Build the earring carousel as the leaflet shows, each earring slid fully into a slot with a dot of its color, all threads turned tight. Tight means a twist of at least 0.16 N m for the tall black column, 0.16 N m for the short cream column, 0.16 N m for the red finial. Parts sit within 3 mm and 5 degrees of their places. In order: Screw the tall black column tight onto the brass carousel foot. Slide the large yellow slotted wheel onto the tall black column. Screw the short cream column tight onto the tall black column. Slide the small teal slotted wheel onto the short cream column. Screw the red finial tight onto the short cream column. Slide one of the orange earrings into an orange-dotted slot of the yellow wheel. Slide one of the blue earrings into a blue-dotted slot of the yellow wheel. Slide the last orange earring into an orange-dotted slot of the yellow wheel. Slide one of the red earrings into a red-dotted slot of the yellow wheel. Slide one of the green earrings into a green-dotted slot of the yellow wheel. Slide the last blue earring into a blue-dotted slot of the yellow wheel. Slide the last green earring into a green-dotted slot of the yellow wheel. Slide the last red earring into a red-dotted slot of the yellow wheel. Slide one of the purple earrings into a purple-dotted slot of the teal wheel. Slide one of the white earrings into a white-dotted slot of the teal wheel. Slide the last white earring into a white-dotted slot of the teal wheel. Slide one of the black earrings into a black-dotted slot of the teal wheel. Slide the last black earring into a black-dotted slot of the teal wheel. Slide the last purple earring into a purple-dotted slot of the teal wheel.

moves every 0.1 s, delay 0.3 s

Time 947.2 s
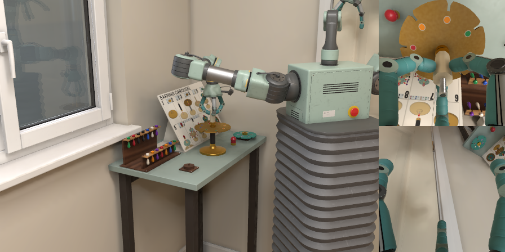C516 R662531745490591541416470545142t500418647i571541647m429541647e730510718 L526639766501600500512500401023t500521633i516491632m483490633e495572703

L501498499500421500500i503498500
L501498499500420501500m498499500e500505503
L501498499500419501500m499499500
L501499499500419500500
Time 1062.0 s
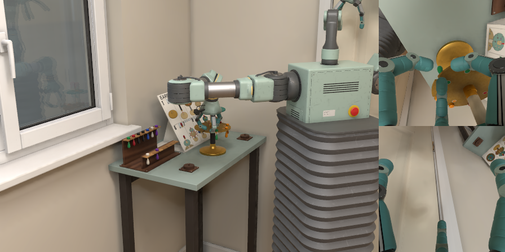C516 R662531744490591541416470545142t500418647i571541647m429541647e731510718 L516650738496599515404492526028t500523632i519489632m481489632e492590663

L414488522495469496500e494494536
Re501498502 L416489522495469497500e495491545
L419489522495469498500e496489554
L424492521495471499500e498489559
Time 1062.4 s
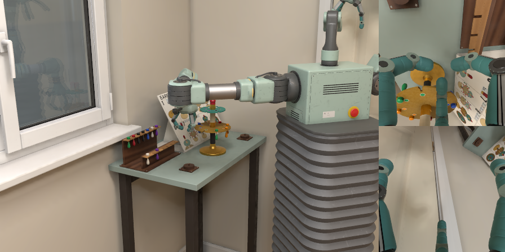C516 R662531745490591541416470545142t500418647i571541647m429541647e730511718 L489648741498600509400498499028t500523632i519489632m481489632e491590667

L432498519496474499500
L445506516496479500500
L464516511498485500500
L480521506498491501500
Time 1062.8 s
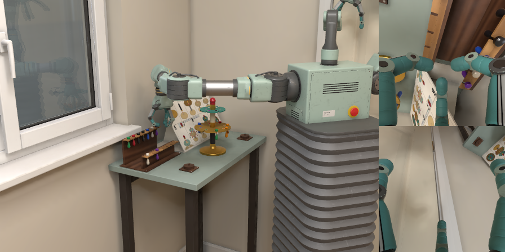C516 R662531745490591541416470545142t500418647i571541647m429541647e731511718 L463646748500600503406501467028t500523632i519489632m481489632e490587684

L492520502
L498513500
hold
L502502500
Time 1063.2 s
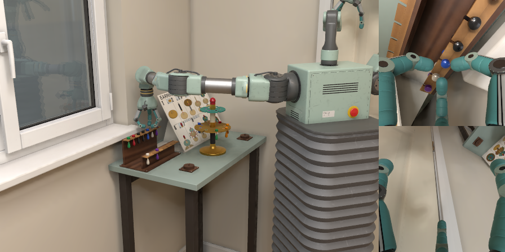C516 R662531745490591541416470545142t500418647i571541647m429541647e730511718 L451651752501600500413501451028t500523632i519489632m481489632e491589695

hold
hold
L502499500t500497501i498501501m502501501
Lt500495501i496502501m504502501
